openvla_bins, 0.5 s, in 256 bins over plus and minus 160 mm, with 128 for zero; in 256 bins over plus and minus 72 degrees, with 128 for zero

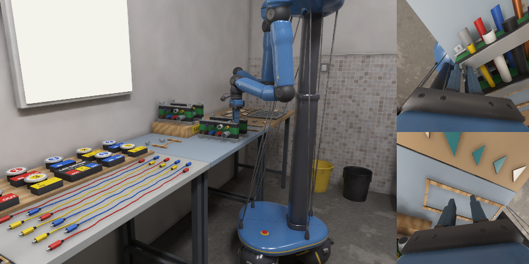R 291 -220 2160, 1 97 24, 100 -1 0, 34. L 217 -68 1675, 1 97 23, -27 -22 94, 16. Base. Camera 456, -1 -97 -23

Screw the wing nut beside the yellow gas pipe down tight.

128 128 128 128 128 128 94 128 128 128 128 128 128 81 128 128 128
